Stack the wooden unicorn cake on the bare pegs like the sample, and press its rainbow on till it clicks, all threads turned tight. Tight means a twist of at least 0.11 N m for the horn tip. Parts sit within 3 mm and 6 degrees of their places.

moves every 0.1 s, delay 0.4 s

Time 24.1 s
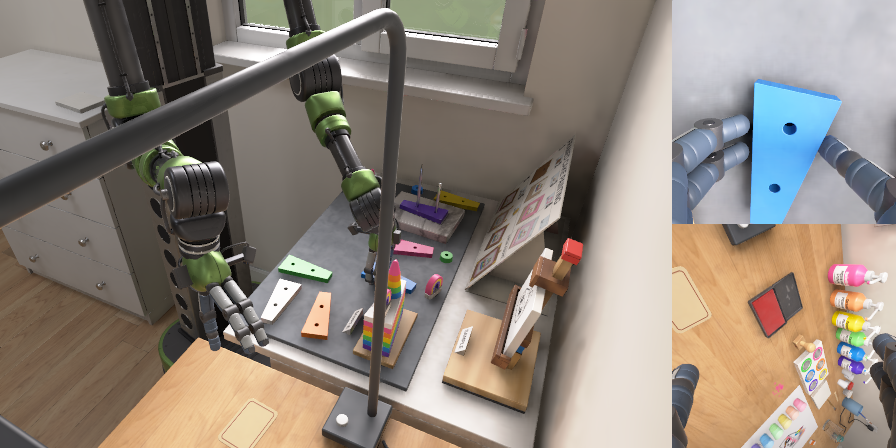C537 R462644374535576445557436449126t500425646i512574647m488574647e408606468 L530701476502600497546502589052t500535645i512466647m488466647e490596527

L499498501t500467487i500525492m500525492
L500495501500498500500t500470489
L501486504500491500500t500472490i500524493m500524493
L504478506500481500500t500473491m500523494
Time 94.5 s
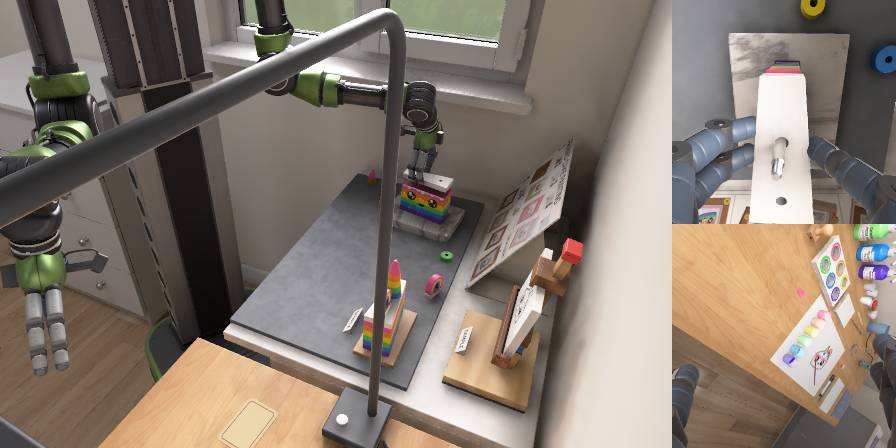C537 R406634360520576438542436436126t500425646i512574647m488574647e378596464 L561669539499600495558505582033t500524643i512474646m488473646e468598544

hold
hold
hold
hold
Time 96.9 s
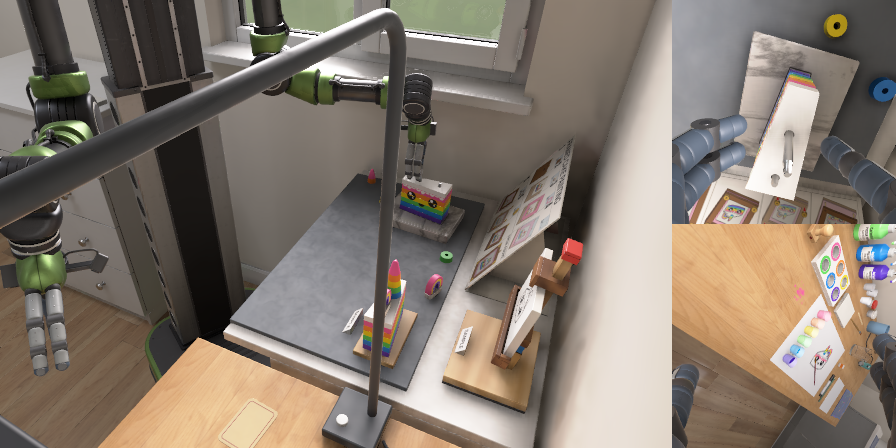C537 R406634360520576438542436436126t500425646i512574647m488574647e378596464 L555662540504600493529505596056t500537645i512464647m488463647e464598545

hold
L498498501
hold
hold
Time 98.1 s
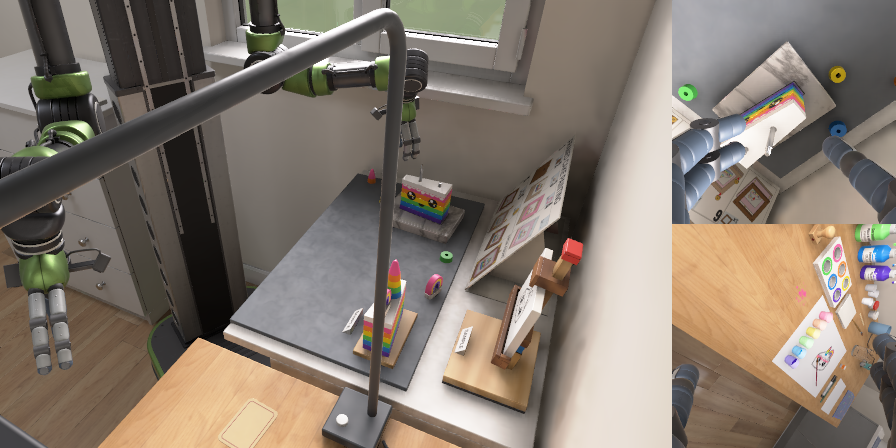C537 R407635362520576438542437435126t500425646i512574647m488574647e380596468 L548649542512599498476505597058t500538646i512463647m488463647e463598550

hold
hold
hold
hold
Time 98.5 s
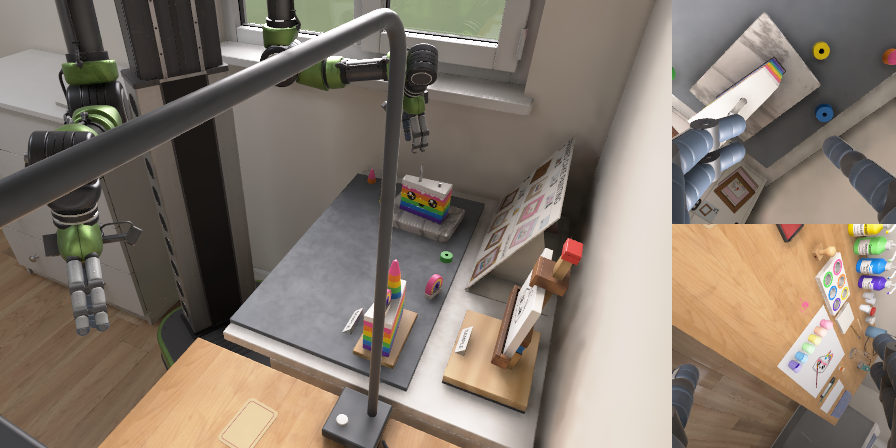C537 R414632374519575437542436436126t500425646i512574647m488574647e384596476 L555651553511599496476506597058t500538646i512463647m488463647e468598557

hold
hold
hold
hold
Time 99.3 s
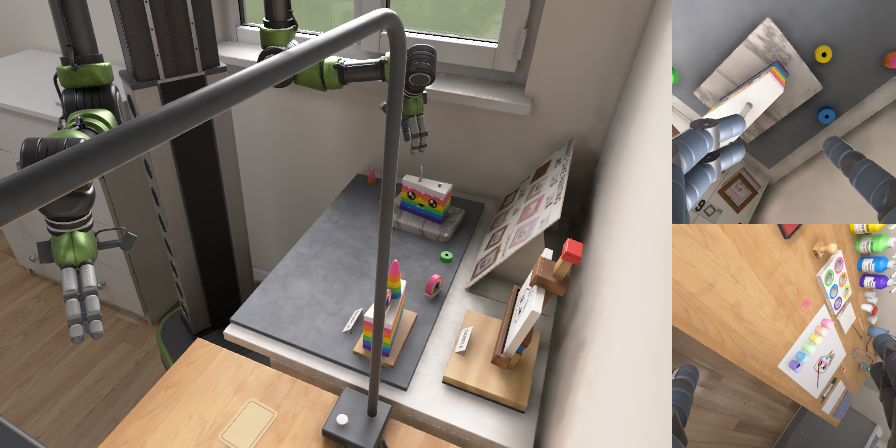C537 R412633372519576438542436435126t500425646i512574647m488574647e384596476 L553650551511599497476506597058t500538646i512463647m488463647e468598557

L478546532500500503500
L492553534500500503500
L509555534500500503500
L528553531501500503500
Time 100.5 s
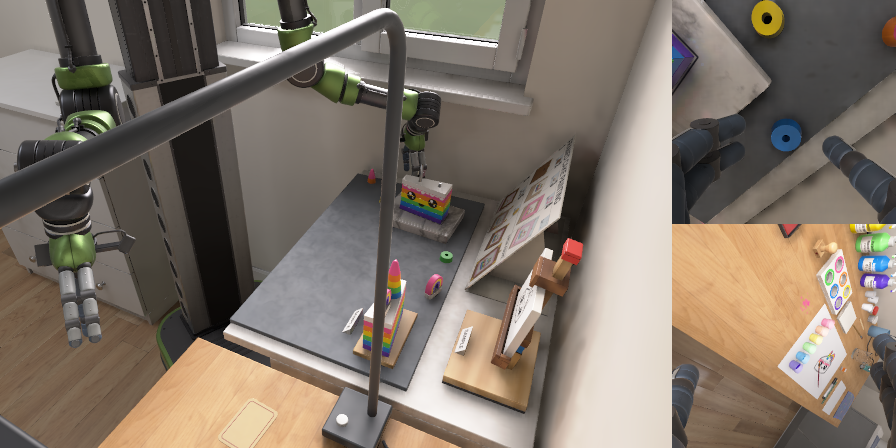C537 R412634371519576438542436435126t500425646i512574647m488574647e384596476 L561688573502600497476503597058t500538646i512463647m488463647e484597556

hold
hold
L499508499t500496500i500504500m500504500
L499515498t500493500i500506500m500507500
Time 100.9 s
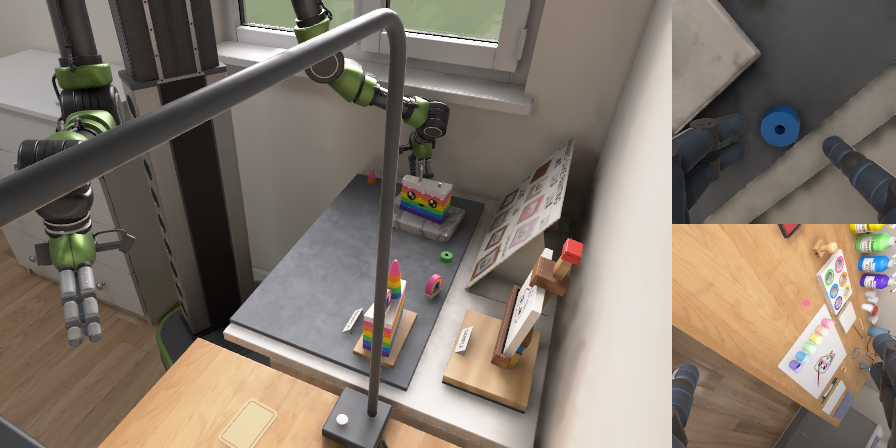C537 R412634371519576438542436435126t500425646i512574647m488574647e384596476 L565694576501600498476502597058t500538646i512463647m488463647e494595557

L499517499t500491499i500507499m500507499
L500514500499500500500t500497500i500503500m500503500
L499508500t500495500i500505500m500505500
Lt500491498i500507499m500507499
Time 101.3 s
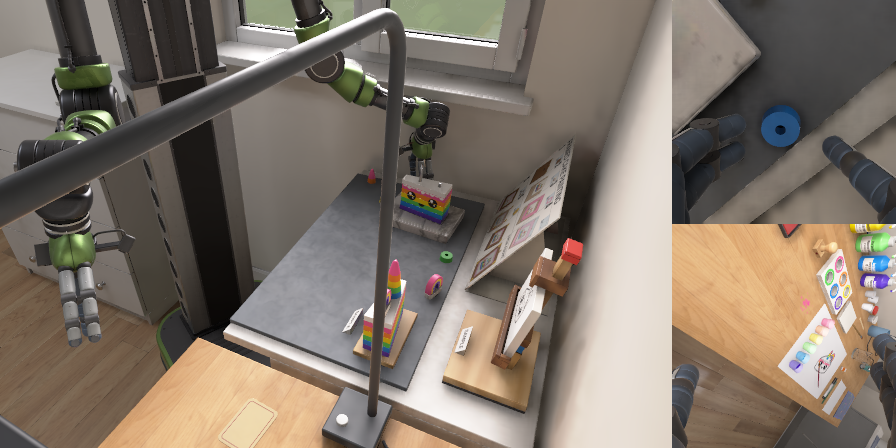C537 R412634371519576438542436435126t500425646i512574647m488574647e384596476 L565695575501600498476502597057t500538646i512464647m488463647e495595557

Lt500477492i500518495m500518495
Lt500466485i500527491m500527491
Lt500506502i500497501m500497501
Lt500511505i500493503m500496502
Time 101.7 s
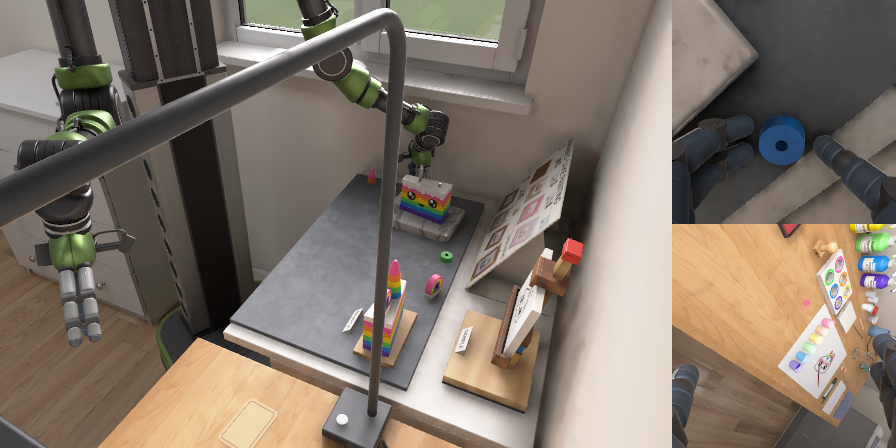C537 R412634371519576438542436435126t500425646i512574647m488574647e384596476 L565701575500600498476502597044t500531645i512469647m488469647e499593557

Lt500512505i500492503m500495502
L499500501t500507502i500495501
Lt500500501i500501500m500501500
Lt500490497i500510498m500509498
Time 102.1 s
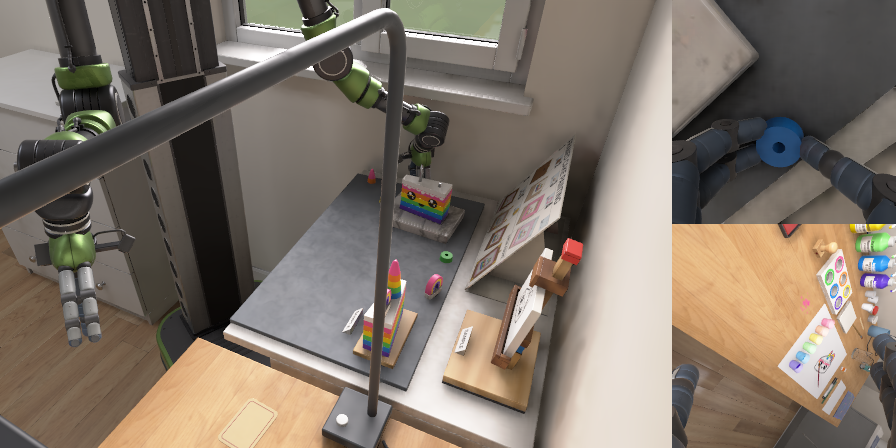C537 R412634371519576438542436435126t500425646i512574647m488574647e384596476 L565701575501600497476503597024t500519642i512479645m488477645e499593557

Lt500478491i500519494m500518494
Lt500467484i500527490m500526490
Lt500472486m500524491
Lt500479491i500518494m500520493
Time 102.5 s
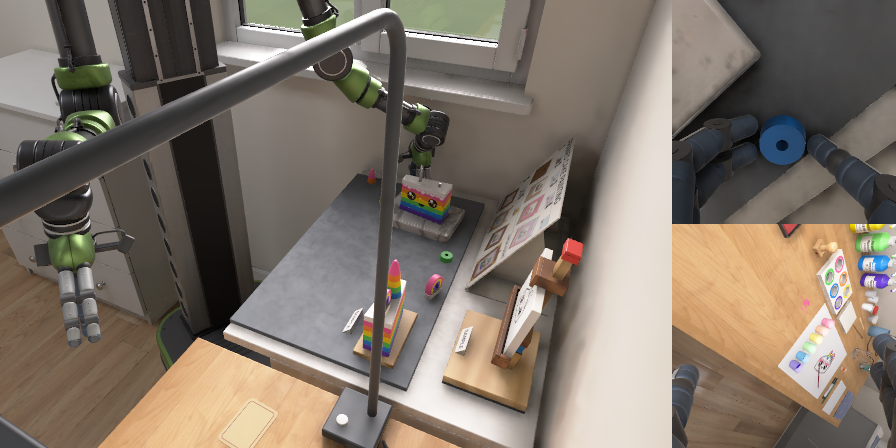C537 R411634371519576438542436435126t500425646i512574647m488574647e384596476 L565700575501600498476503597037t500526646i512472647m488473647e499593557

L499499500m500521493
L499497500t500479491
L499489500i500519493
L498477499500501500500
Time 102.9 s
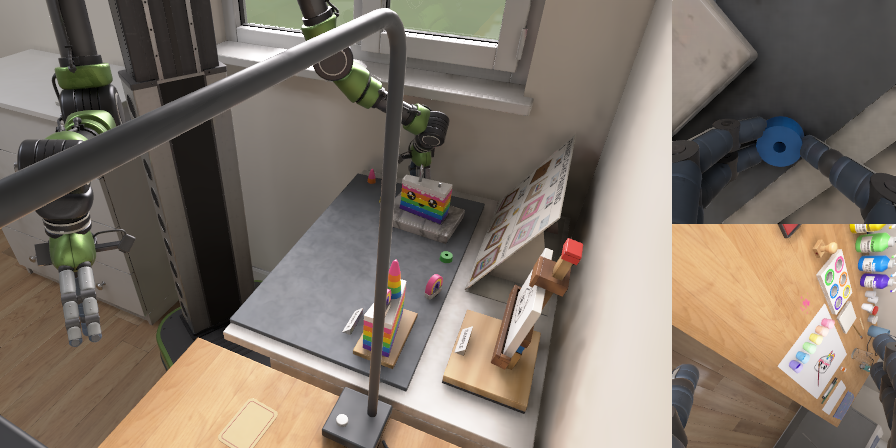C537 R412634371519576438542436435126t500425646i512574647m488574647e384596476 L565701575501600497476503597023t500519643i512479645m488478646e499593557

L493462496500503500500
L484450490500505500500t500480492i500518494m500520493
L474442482500506500500
L466441475500507500500
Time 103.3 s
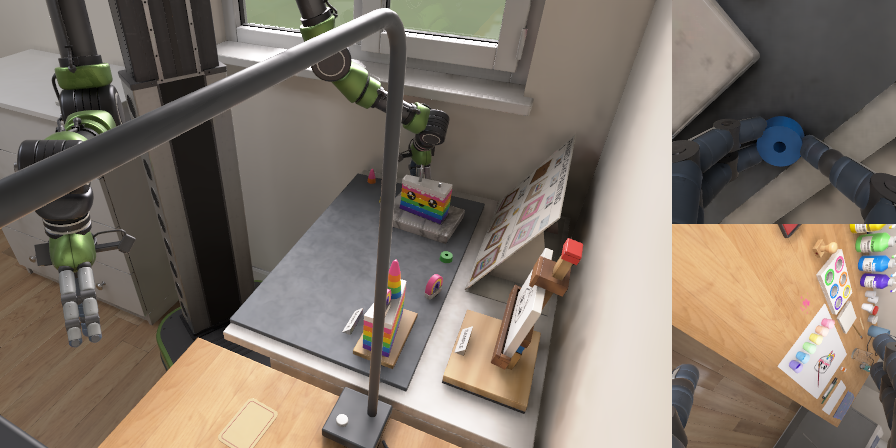C537 R412634371519576438542436435126t500425646i512574647m488574647e384596476 L565699575501600497476503597023t500519643i512479646m488478646e498594557

L465441468500508500500
L471442463500508500500t500481492i500516494m500519493
L485443458500508501500t500482493
L503447454500507501500i500515495m500518494
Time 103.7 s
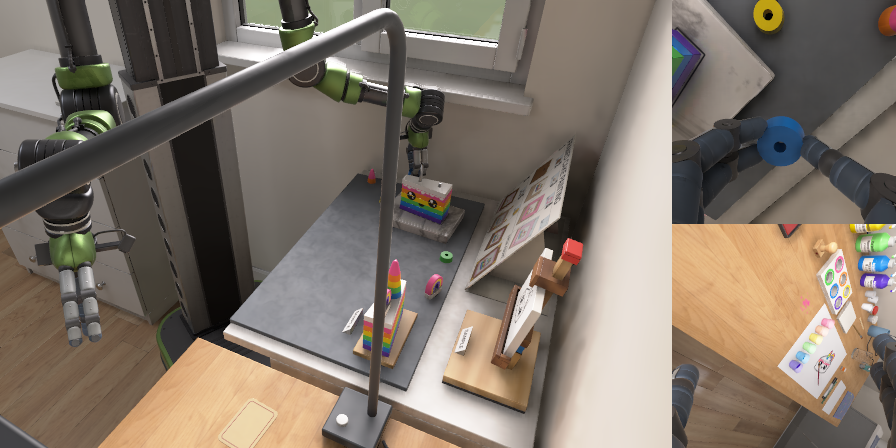C537 R412634371519576438542436435126t500425646i512574647m488574647e384596476 L559681570501600498482503598023t500519643i512480646m488478646e483597556

L517456453499507501500
L526469455499507501500
L524487464499506500500
L516508478499504500500
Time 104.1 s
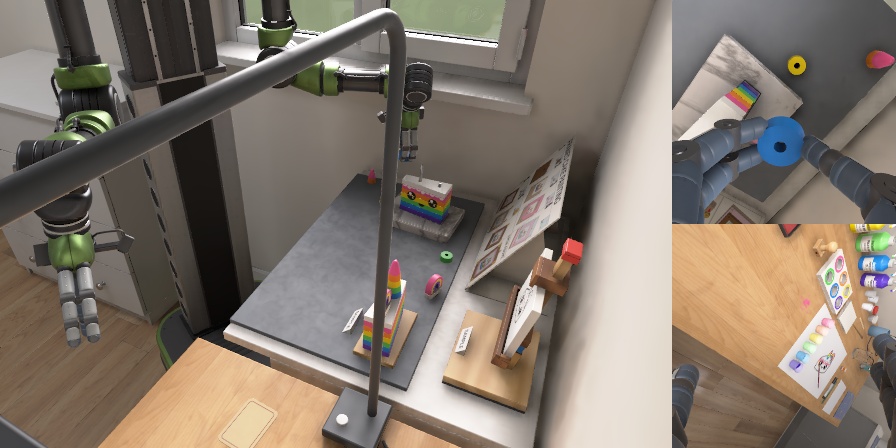C537 R411634371519576438542436435126t500425646i512574647m488574647e384596476 L551660557501600498492502600023t500519643i512480646m488478646e467598557

L506517490t500483494m500517494
L501513498500501500500
hold
hold
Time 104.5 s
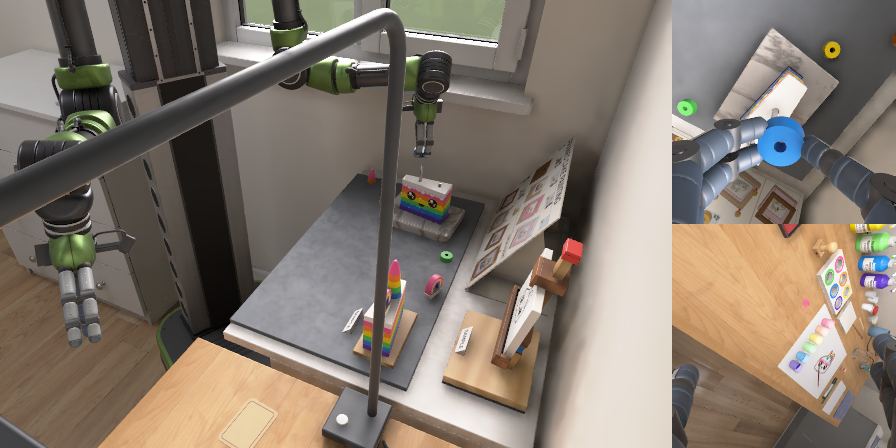C537 R412634371519576438542436435126t500425646i512574647m488574647e384596476 L559651541500600498500502600023t500519643i512480646m488478646e476598554

L500500500t500484494i500514495
Li500513495m500516494
L500501501498500500500m500516495
L500502502496500500500t500485495
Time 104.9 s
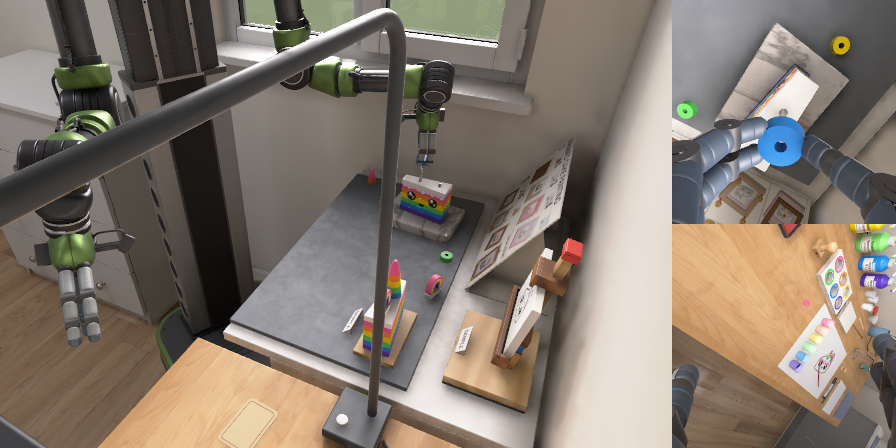C537 R411634371519576438542436435126t500425646i512574647m488574647e384596476 L560655540500600498501502600024t500520644i512480646m488478646e478598553

L500505502496500500500
L499507501497500500500
L499509501
L499509501i500511496m500514495
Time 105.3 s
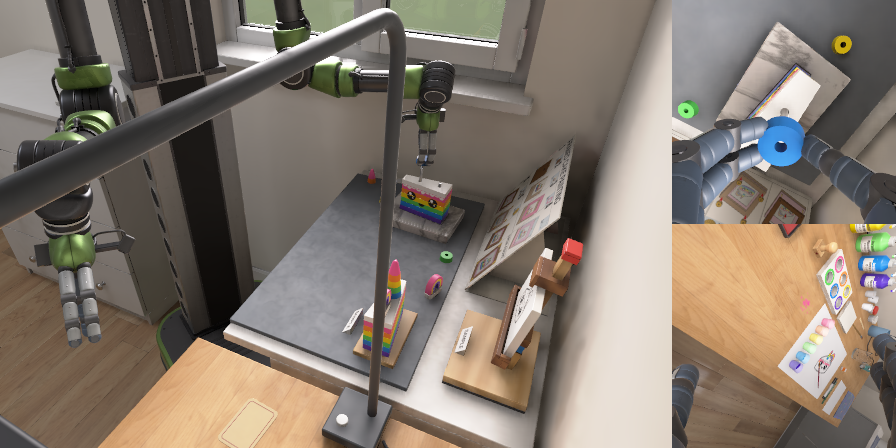C537 R412634371519576438542436435126t500425646i512574647m488574647e384596476 L560655540500600497501503600024t500520644i512480646m488478646e479598553

L500509501
L500507500t500485495
L500505500
hold
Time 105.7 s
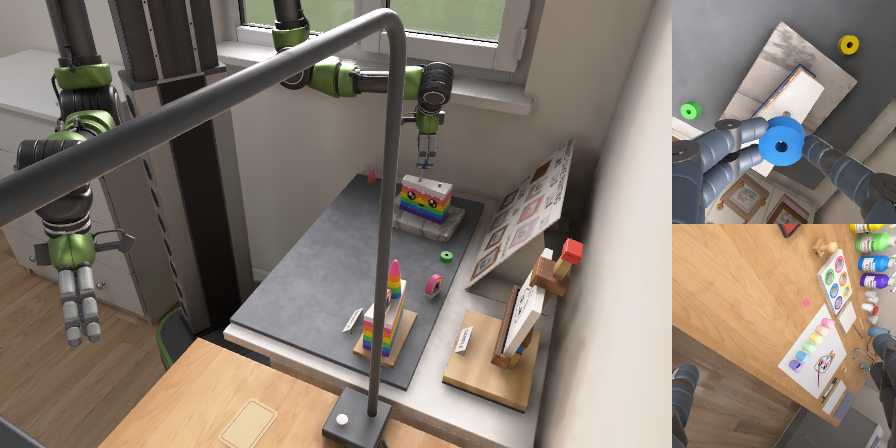C537 R412634371519576438542436435126t500425646i512574647m488574647e384596476 L560658540500600493501507600024t500520644i512480645m488479646e478598553

hold
hold
hold
hold
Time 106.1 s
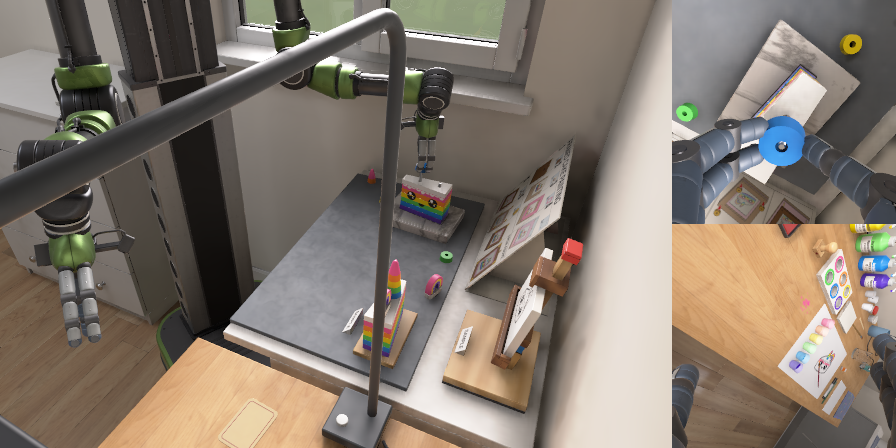C537 R412634371519576438542436435126t500425646i512574647m488574647e384596476 L560661540500600493501507600024t500521644i512480645m488479646e478598553

hold
L500499501
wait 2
L500507501t500486495i500510497m500513496
L500516501
L500521501
L500521501
L500516501
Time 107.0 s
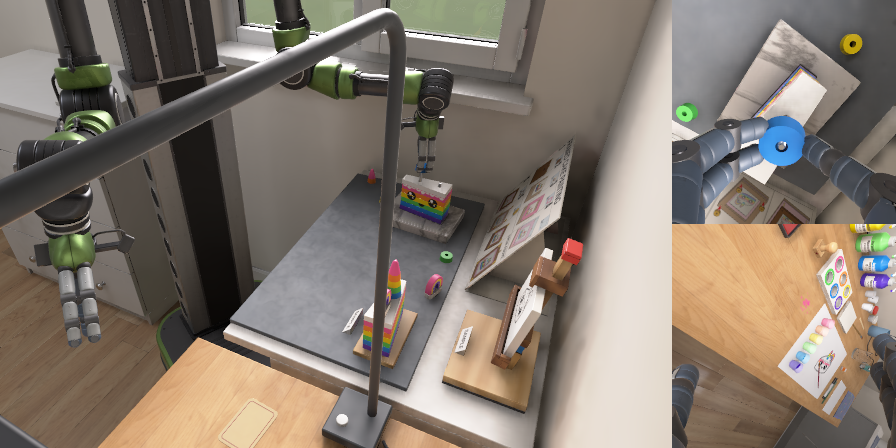C537 R412634371519576438542436435126t500425646i512574647m488574647e384596476 L560661540500600493501507600024t500521644i512480645m488479646e478598553

L500511501
hold
hold
hold
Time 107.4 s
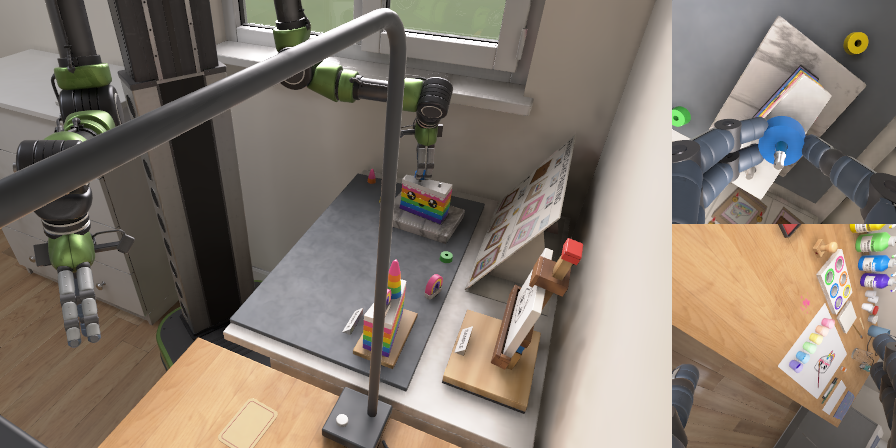C537 R411634371519576438542436435126t500425646i512574647m488574647e384596476 L560667540500600493501507600024t500521644i512480646m488479646e479598553

L500501501t500493498i500505498m500507498
L500502501t500501500i500501500m500501500
L500501501t500502500i500499500m500499500
Lt500503500i500497500m500498500
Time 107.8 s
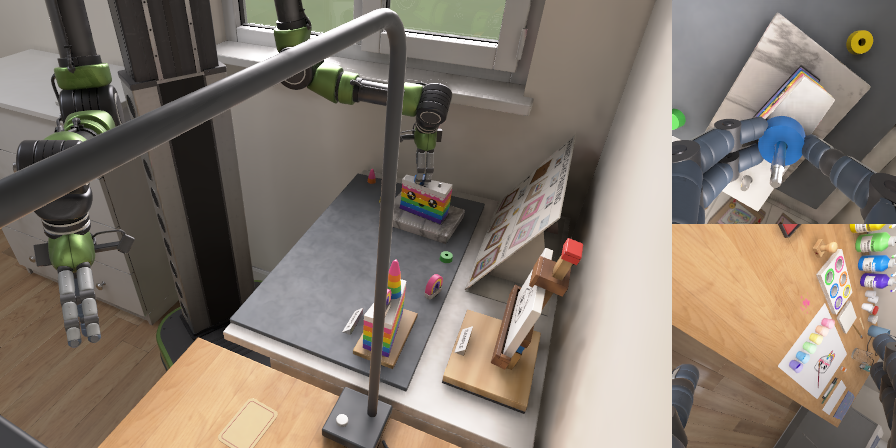C537 R411634371519576438542436435126t500425646i512574647m488574647e384596476 L560670540500600493501507600024t500520644i512480646m488479646e479598553

L500499501t500503500i500496500m500496500
L500497500500501500500t500508500i500491500m500492500
L501488497500508500500t500512501i500488500m500489500
L503480493501517500500
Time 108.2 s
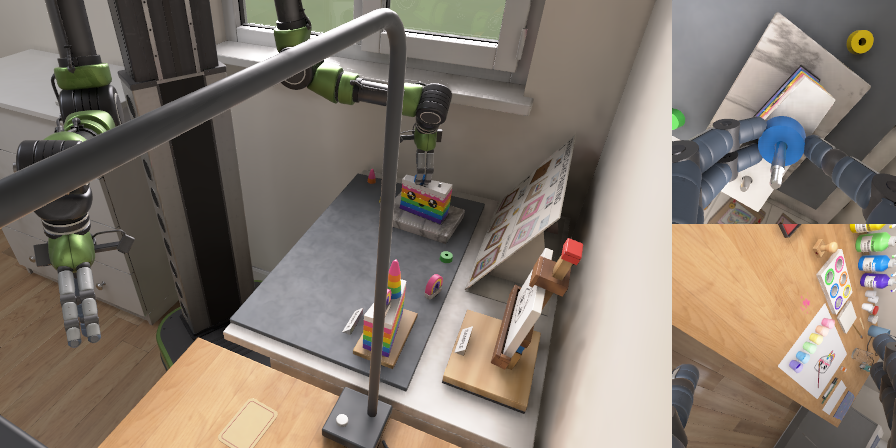C537 R411634371519576438542436435126t500425646i512574647m488574647e384596476 L560670540500600494501506600028t500523644i512478646m488477646e480598553

L508479485501531499500i500494501
L511483477501542499500
L514488471501550499500
L516490469501553499500
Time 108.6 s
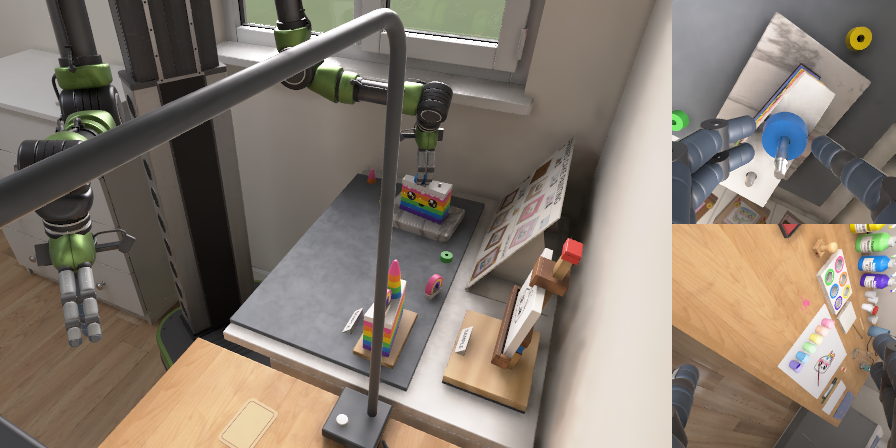C537 R412634371519576438542436435126t500425646i512574647m488574647e384596476 L561668539499600494507506600046t500532645i512469646m488469646e479598553

L517491468501554499500
L516491469500553498500
L514497473500549498500
L511504479500543498500
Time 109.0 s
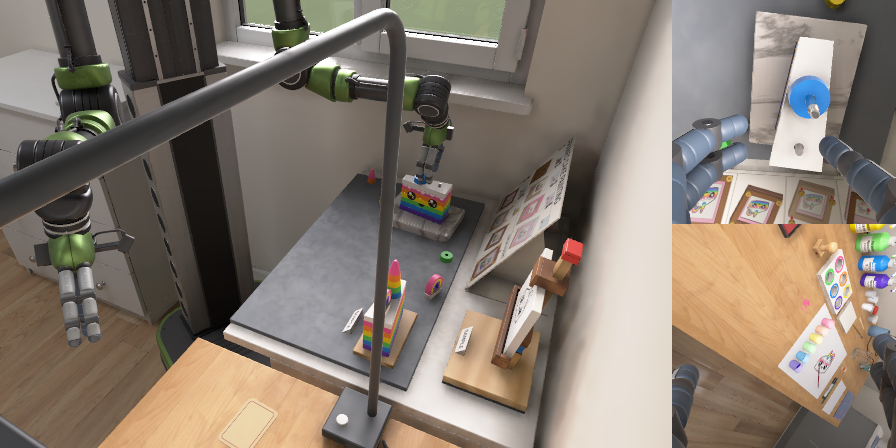C537 R411634371519576438542436435126t500425646i512574647m488574647e384596476 L565662531497600496556505583053t500536645i512465647m488465646e478598553

L507511487500536498500
L504514494499528499500
L501511499499517499500
hold
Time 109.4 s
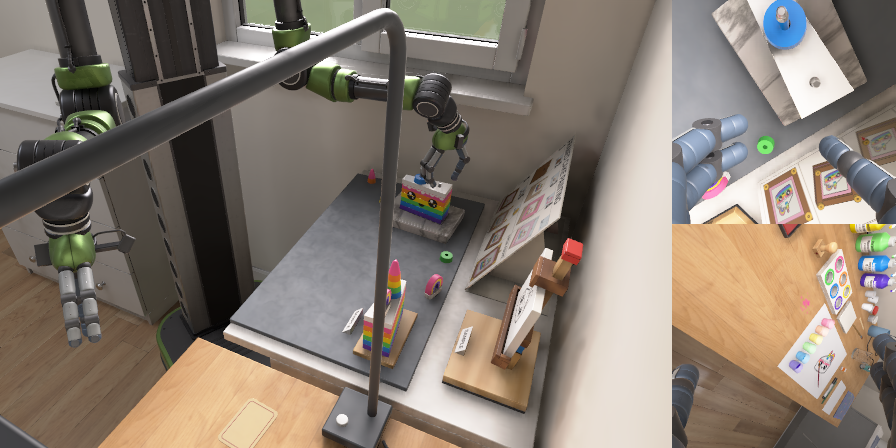C537 R412634371519576438542436435126t500425646i512574647m488574647e384596476 L571660520497600499595503532053t500536645i512465647m488465646e478598552

hold
hold
L499499500500500500500
hold
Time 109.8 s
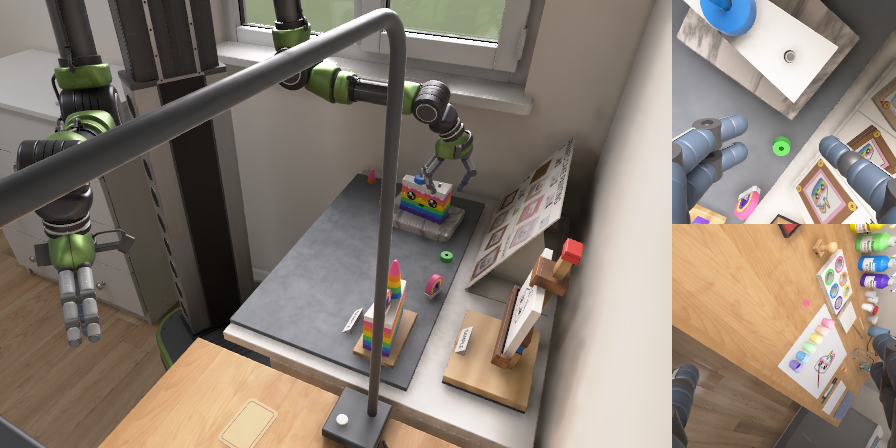C537 R412634371519576438542436435126t500425646i512574647m488574647e384596476 L573664517498600500600502501053t500536645i512465647m488465646e478598552

B505492500
B512479501
B519466501
B523460501
B522461500
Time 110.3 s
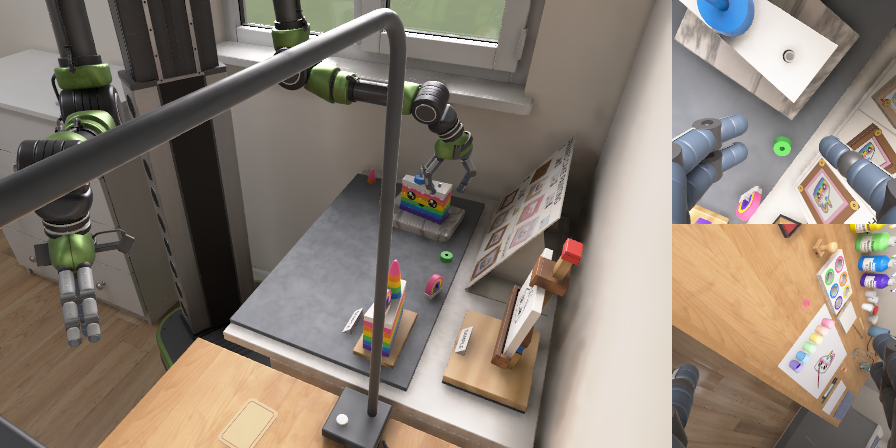C537 R412634371519576438542436435126t500425646i512574647m488574647e384596476 L572664517498600500600502500053t500536645i512465647m488465646e478598553

B518468500
B510482500
L503501509
hold
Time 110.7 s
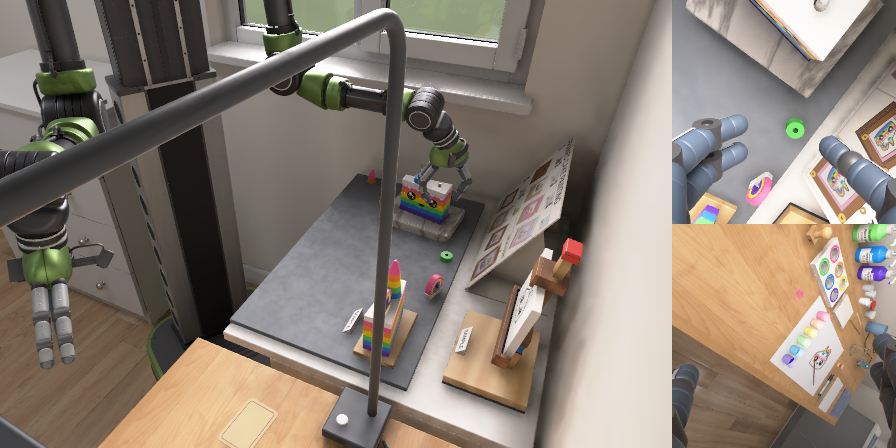C537 R406633358519576438542436436126t500425646i512574647m488574647e377596462 L566665505498600499600502500053t500536645i512465647m488465646e471598540

hold
hold
hold
hold
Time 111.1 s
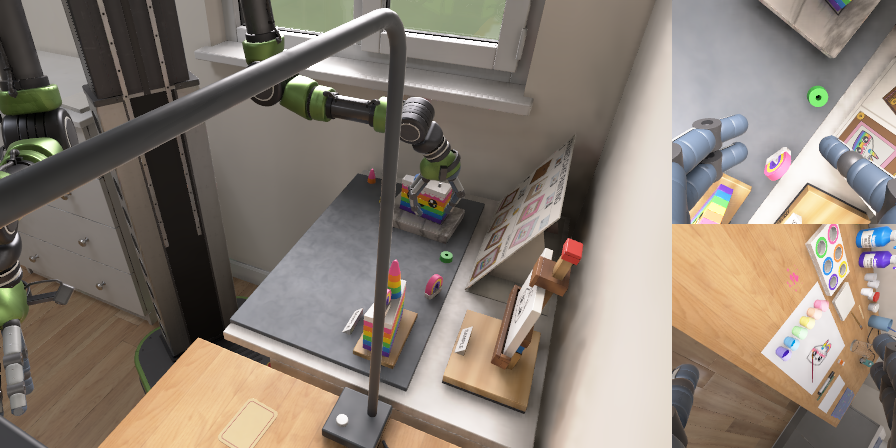C537 R400635346520576438542437435126t500425646i512574647m488574647e373596454 L560664493498600501600502500053t500536645i512465647m488465646e466598530

hold
hold
hold
hold
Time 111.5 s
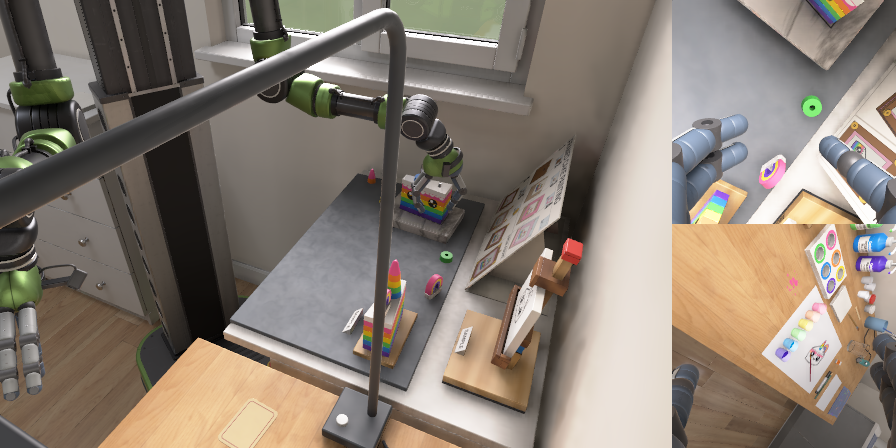C537 R402633350519576438542436436126t500425646i512574647m488574647e373596454 L562665496498600499600502500053t500536645i512465647m488465646e467598531

hold
hold
L506512497
L514525496
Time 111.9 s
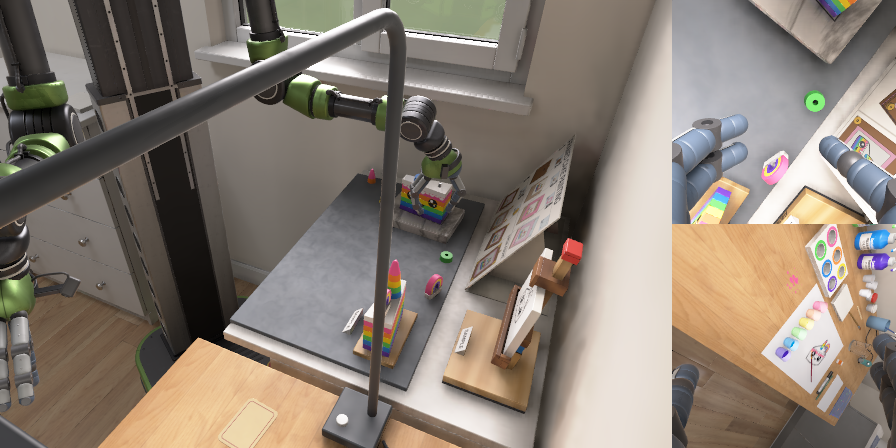C537 R401634348520576438542436435126t500425646i512574647m488574647e373596454 L561664495498600500600502500053t500536645i512465647m488465646e467598531

L523540496
L527547496
L523550496
L516547497
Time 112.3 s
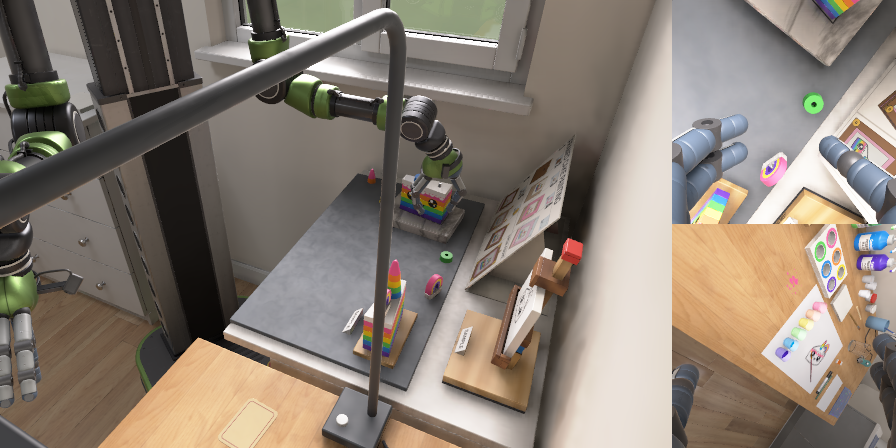C537 R401634349520576438542436435126t500425646i512574647m488574647e373596453 L562666495498600500600502500053t500536645i512465647m488465646e468598530

L508539498
L503530500
L500517500
L499507501
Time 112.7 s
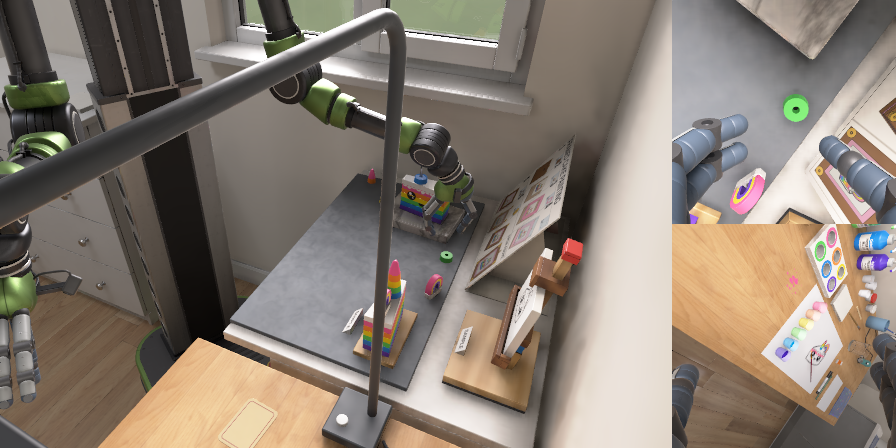C537 R401634349520576438542436435126t500425646i512574647m488574647e373596454 L571682493498600500600502500053t500536645i512465647m488465646e480595525

hold
hold
hold
hold
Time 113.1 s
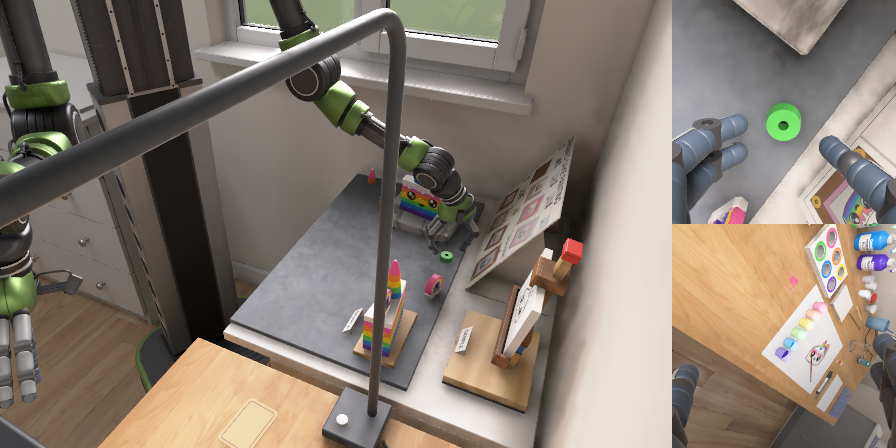C537 R401634349520576438542436435126t500425646i512574647m488574647e373596454 L573694492498600500600502500053t500536645i512465647m488465646e489592521

L498498500
hold
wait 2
L499501502t500496500i500505499m500504500
L500503503t500495500m500510500
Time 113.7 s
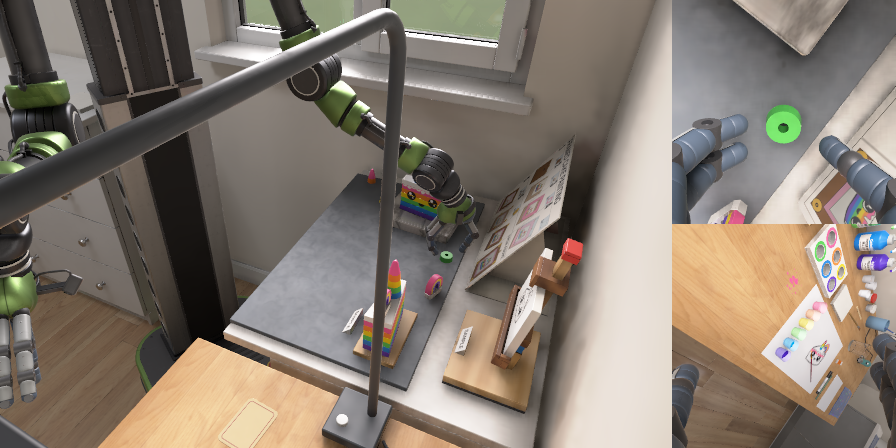C537 R401634349519576438542436435126t500425646i512574647m488574647e373596454 L573694493498600500600502500053t500536645i512465647m488465646e489592521

L500508503i500505499
L500513502t500495500i500505500m500504500
L500515502t500495500m500503500
L500512501t500495500i500504500
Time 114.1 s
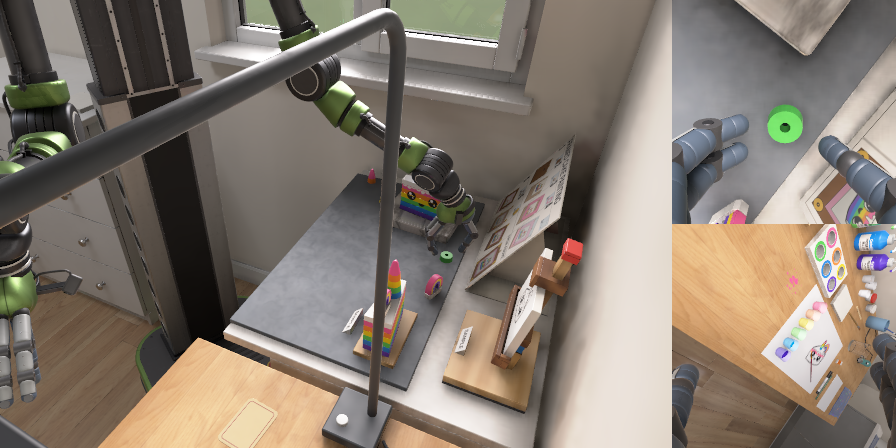C537 R401634349520576438542436435126t500425646i512574647m488574647e373596454 L573695493498600500600502500050t500534645i512467647m488467646e489592521

L500507501t500497500i500501500m500502500
Lt500487496i500510498m500510498
L499500501t500496499i500502500m500502500
Lt500489497i500509498m500509498
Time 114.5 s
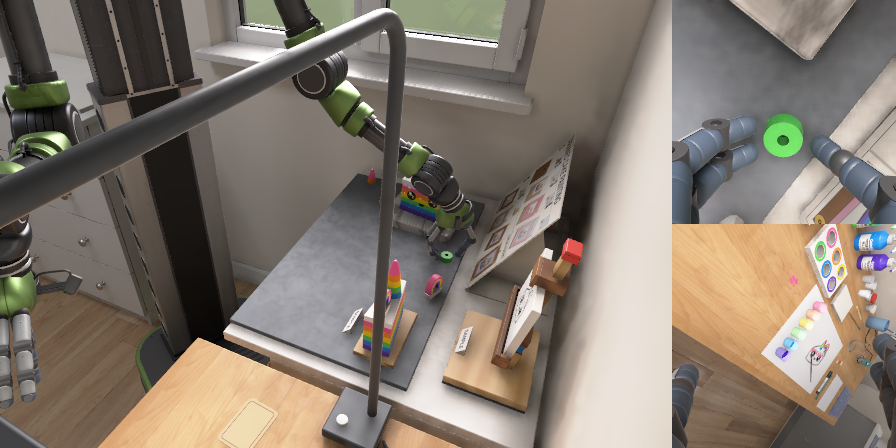C537 R401634349520576438542436435126t500425646i512574647m488574647e373596454 L573699493498600500600502500038t500528645i512472646m488474646e493591520

Lt500507502i500498501m500495501
Lt500505502m500498501
Lt500492498i500507499m500507499
Lt500477490i500518494m500519493
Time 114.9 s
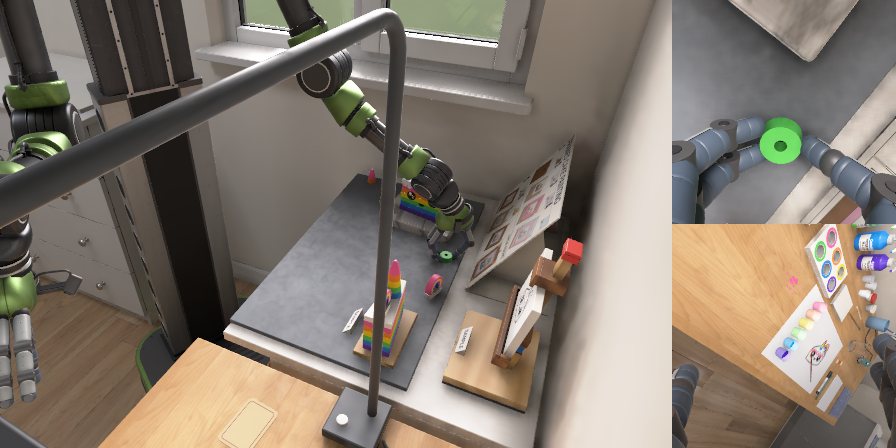C537 R401634349520576438542436435126t500425646i512574647m488574647e373596454 L573701493498600500600502500025t500520644i512477646m488479646e495590519

Lt500467483i500526490m500527489
Lt500472485m500523490
L499497500t500474487m500523490
L499494501t500475488
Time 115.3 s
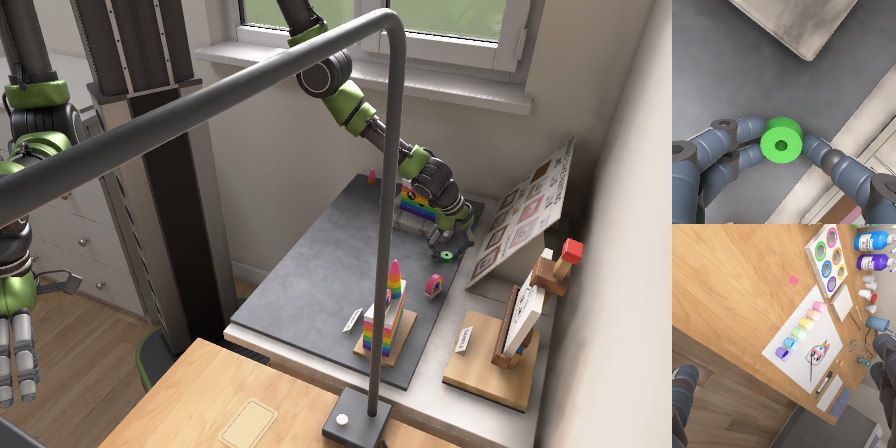C537 R401634349520576438542436435126t500425646i512574647m488574647e373596454 L573701493498600500600502500023t500519644i512479646m488480646e495590519

L499484501500499500500t500476489i500523491m500523491
L498473504500498500500m500522491
L495458514500496500500t500477489
L491447526500493500500i500521491
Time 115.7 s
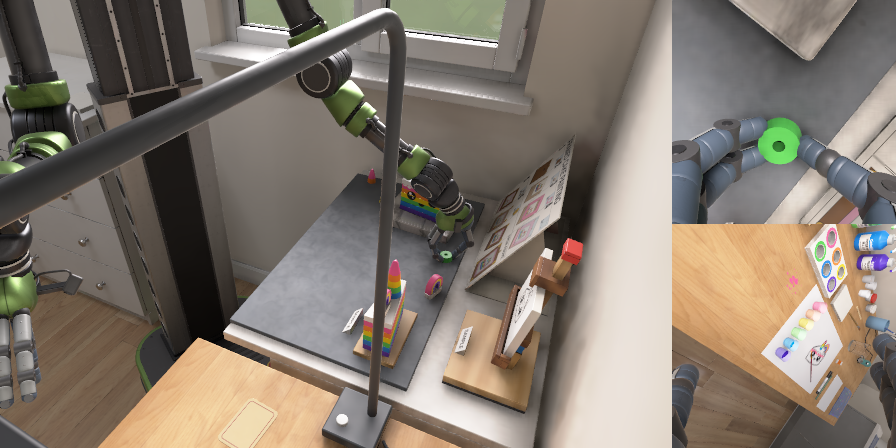C537 R401634349519576438542436435126t500425646i512574647m488574647e373596454 L573701493498600500600502500019t500517643i512480646m488481645e495590519

L487443539500491500500t500478490i500521492m500520492
L485444548500490501500i500520492
L484446554500490501500
L483447555501490500500t500479490
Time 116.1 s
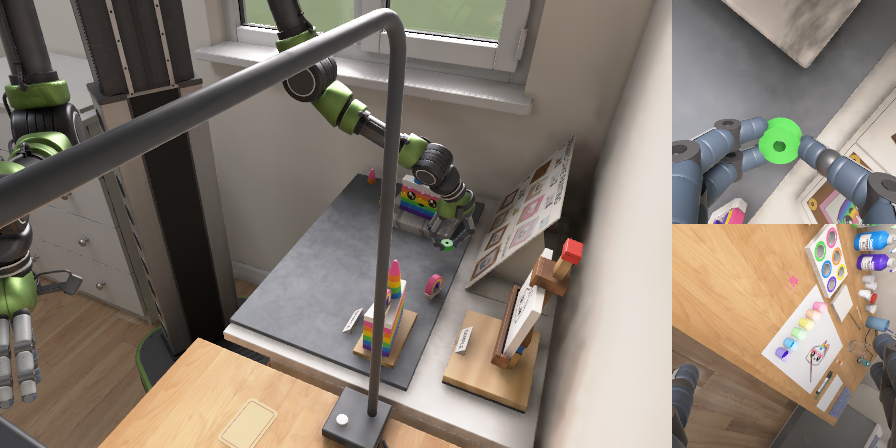C537 R401634349519576438542436435126t500425646i512574647m488574647e373596454 L573690496498600500600502504019t500517643i512480646m488482645e487593523

L483448556501490500500t500479491m500519493
L483450556501490500500
L484457554501490501500
L486468548500491501500
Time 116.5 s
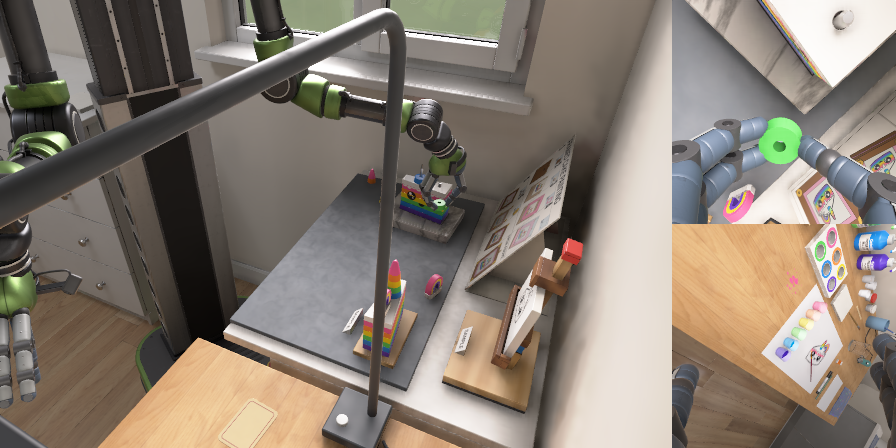C537 R401634349520576438542436435126t500425646i512574647m488574647e373596454 L568669513498600499599502516019t500517643i512480646m488482645e471597531

L490491535500493501500
L494512520501495500500t500480492i500519493m500518493
L497517509
Lt500481492i500518493
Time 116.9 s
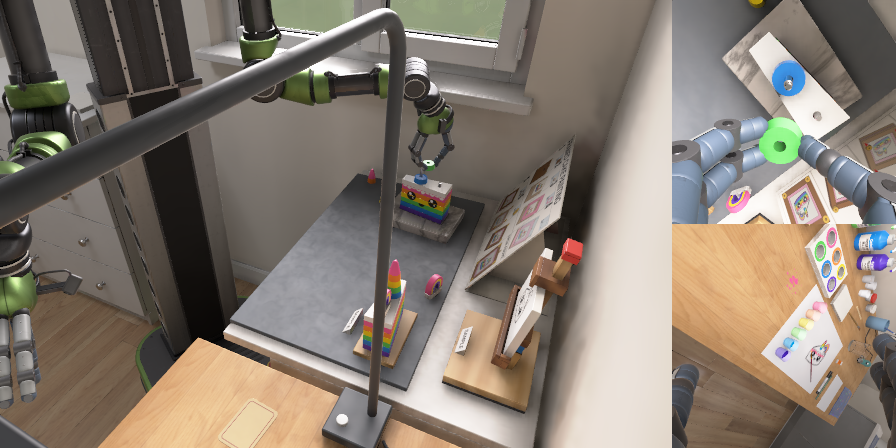C537 R401634349520576438542436435126t500425646i512574647m488574647e373596453 L562652532498600499596502528019t500517643i512480646m488482646e461598534

L499502501500500500500m500517493
Lt500482493i500517494m500516494
hold
L500500501t500483493i500516494
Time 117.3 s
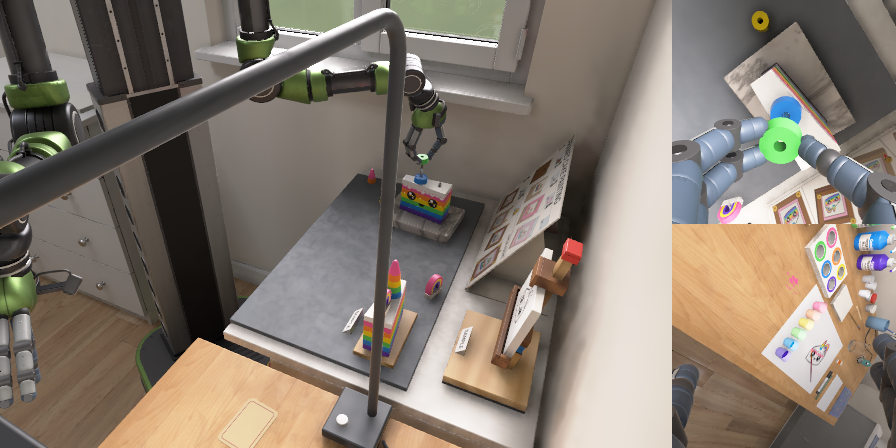C537 R401634349520576438542436435126t500425646i512574647m488574647e373596453 L560655539498600499594502533019t500517643i512480646m488482646e458598534

L501501501499500501500m500515494
L502504501498500502500
L502507501t500484494
L501509501
